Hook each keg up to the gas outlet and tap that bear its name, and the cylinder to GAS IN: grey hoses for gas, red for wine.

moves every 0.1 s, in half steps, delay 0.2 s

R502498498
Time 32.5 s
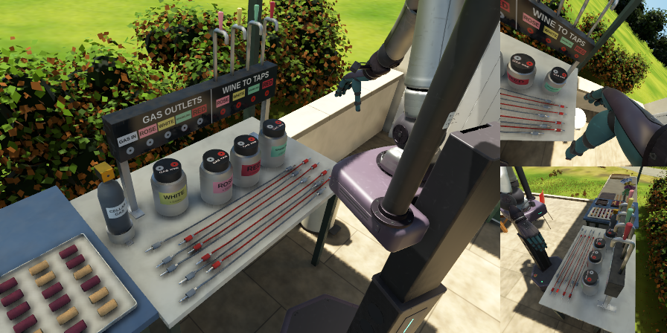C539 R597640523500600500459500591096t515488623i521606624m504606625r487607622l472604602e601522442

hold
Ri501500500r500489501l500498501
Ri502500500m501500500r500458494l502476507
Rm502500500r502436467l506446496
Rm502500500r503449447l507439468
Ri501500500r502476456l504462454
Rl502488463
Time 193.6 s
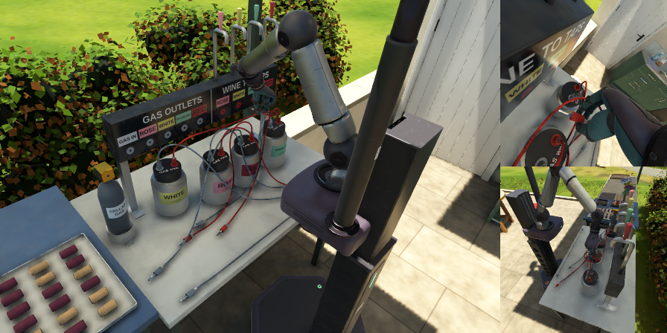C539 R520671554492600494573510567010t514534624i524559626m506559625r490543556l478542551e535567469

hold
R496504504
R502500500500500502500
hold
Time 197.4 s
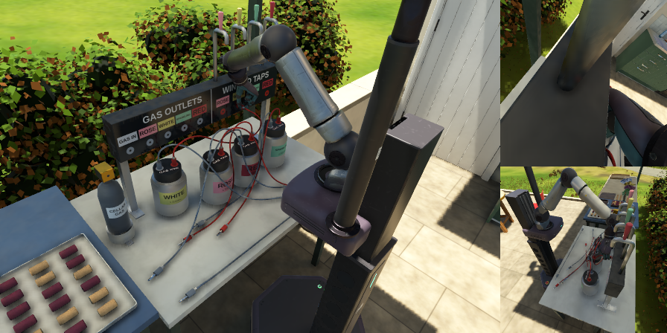C539 R503675570480598499580517557010t511535624i524559626m505559625r490543556l478542551e526579481

R506496490
R508496490
hold
hold
hold
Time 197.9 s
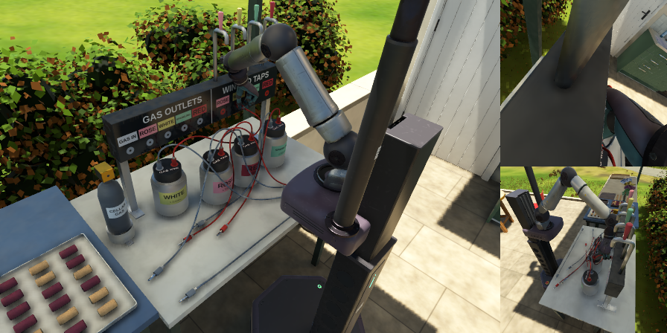C539 R503675569479598500580517558010t513534624i525560626m506559625r490543556l478542551e526577480

R504496496t504527489
R502496498t503520493i497489496m500492496r500499502l500500501
Rt502505498i499499498m500501499r500497506l500499503
Rt501495500i500505499m501506500r500498509l501497506
Rt501493500i499505499m500507500r500498507l501498507
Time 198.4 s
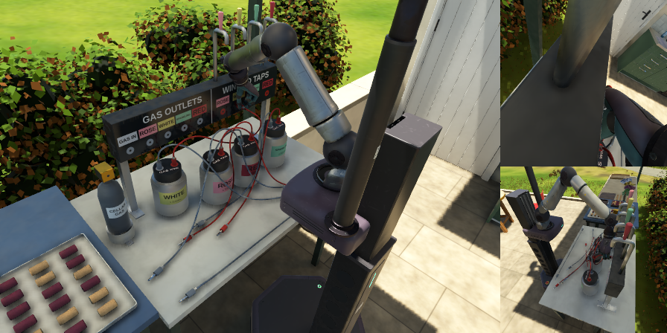C539 R503675569479598500580517558010t514534624i525560626m506559625r490543556l478542551e527577480

Rt501493501i499505500m501506501r500500504
Ri499502500m500503500r500500502l500500502
Rt500499500m501500500l500500501
R508500494t500505499i500498500m500498499
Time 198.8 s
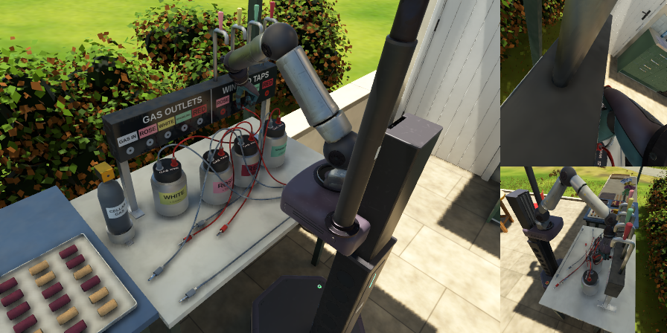C539 R503674569479598500580517558024t515528624i524566625m506567625r490540565l479539559e527577480

R518500484t501510498i500496499m500496499r500500499l500500499
R532498468t500504500i500499500m499499500r500499500l501500500
R548496454t501508498i500497499m499496499r500500498l501500499
R560486442t499496501i500501501m500500501r500500501l500500501
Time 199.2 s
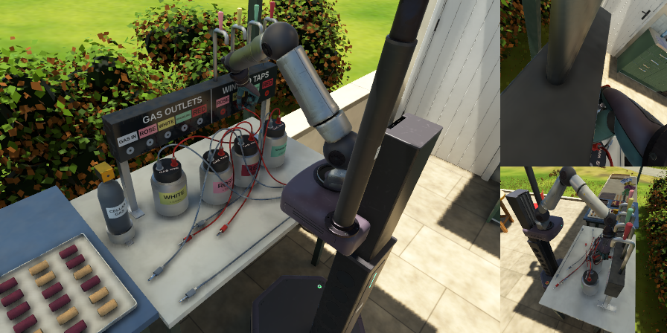C539 R504674568479598500580517558016t515533624i523564625m507564625r490540565l478539559e527576479

R568470436l500500501
R574454432500502498500
R580444424500508496500m500501500
R586444416500518496500t500499500
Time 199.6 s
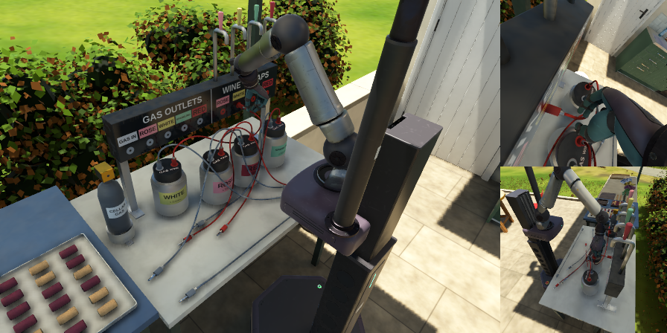C539 R515670557478598500580517558019t515530624i524565626m506564625r490540566l479539560e535567470

R588446408498530496500
R588454408498538494500
R586466410498544494500
R584478416500548494500
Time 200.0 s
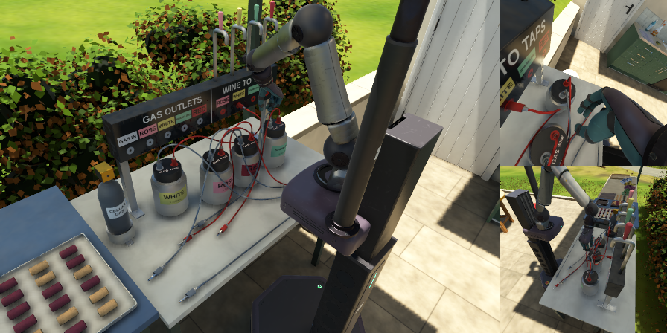C539 R527662545480598503586516549020t515530624i523565626m506564625r490540566l479539560e543561461

R580492422500548494500
R578504430498548494500
R574514436498548494500
R572524442498550494500
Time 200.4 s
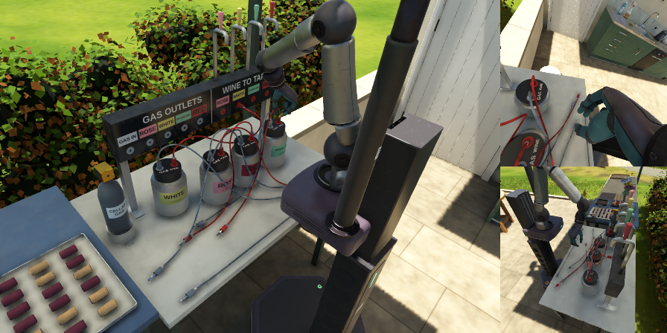C539 R542659530485599508597513522020t515529624i523565626m506564625r490540566l479539560e555555452

R568534446498550494500
R566544452496550496500
R560550456496548496500e474508520
R556558460496548496500e462514528
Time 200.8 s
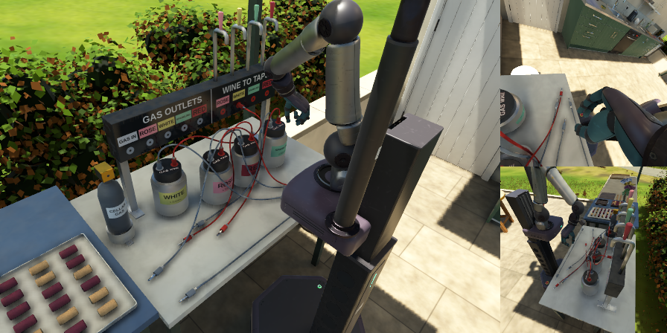C539 R552664522490599510599510497020t515529624i523565626m506564625r490540566l479539560e557555451

R552564464498548496500
R544570468498548496500
R538576472496548496500
R530582476496548496500
